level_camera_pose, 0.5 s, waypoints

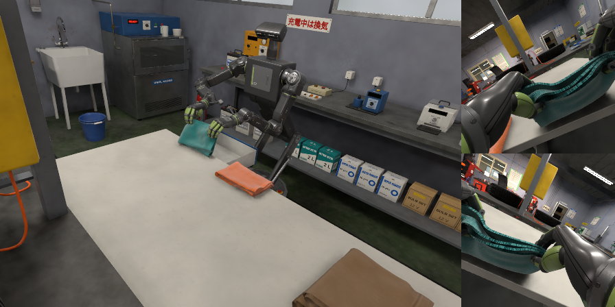R -170 628 1498, -22 78 -58, -56 -59 -58, 8, tips 16 34 124, 22 56 125, 4 57 125, -13 52 122, -28 53 109. L -56 640 1385, -57 78 -26, 56 60 57, 7, tips 16 -36 124, 21 -57 125, 4 -59 125, -12 -54 122, -28 -54 109. Base. Camera 1549, 4 47 88, 100 -8 0
R458657624478578442444441442008t500500500i500500500m500500500r500500500l500500500 L486660596443578474556560557007t500500500i500500500m500500500r500500500l500500500 B500500500

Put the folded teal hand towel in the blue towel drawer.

R460657632488587452438455435000t502523491i498488496m500494498r500498499l500499500 L488660604452586484562546564000t501480492i500511496m501505498r500502499
